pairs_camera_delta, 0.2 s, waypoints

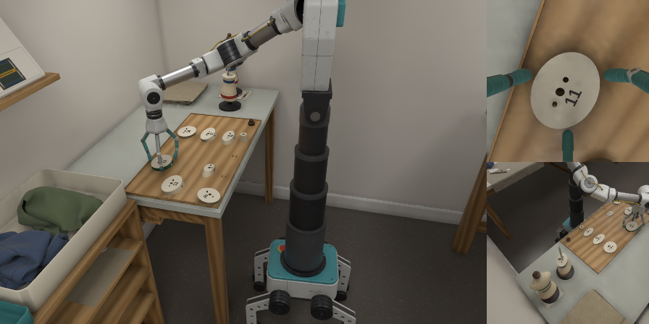R -329 -4 1536, 2 84 55, 93 18 -32, 99, tips 0 -56 199, 48 28 200, -48 28 199. Base. Camera 1652, -3 -84 -55

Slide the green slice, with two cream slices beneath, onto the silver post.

position x=+0 y=+4 z=+4 rotation rx=+0.0 ry=-0.2 rz=-0.1 grip=+1 thumb thumb_x=+0 thumb_y=+0 thumb_z=+0 middle middle_x=-1 middle_y=+0 middle_z=+0 | base forward=+0 left=+0 turn_left=+0.0
